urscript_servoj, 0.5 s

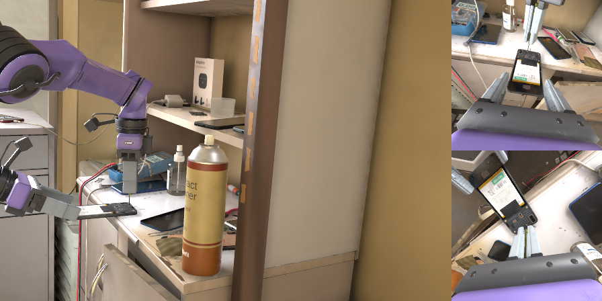R joints 117 -16 40 45 -3 -90 92, 589 52 51, 1 0 -100, 43 90 1, 7. L joints 129 5 42 136 4 95 118, 459 54 17, 91 -5 -41, -5 -100 0, 72. Torso joints 484. Camera 237 -937 350, 50 84 -19, 86 -50 7
servoj([2.0388, -0.2717, 0.6924, 0.7880, -0.0512, -1.5792, 1.6130]) # right
rq_move(237) # right
servoj([2.2565, 0.0948, 0.7369, 2.3756, 0.0731, 1.6598, 2.0586]) # left
rq_move(59) # left
set_torso([0.484])

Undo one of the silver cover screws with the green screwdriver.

servoj([1.9401, -0.2005, 0.9279, 0.7718, -0.2974, -1.6650, 0.3951]) # right
rq_move(254) # right
servoj([2.2568, 0.0961, 0.7378, 2.3756, 0.0750, 1.6582, 2.0572]) # left
rq_move(67) # left
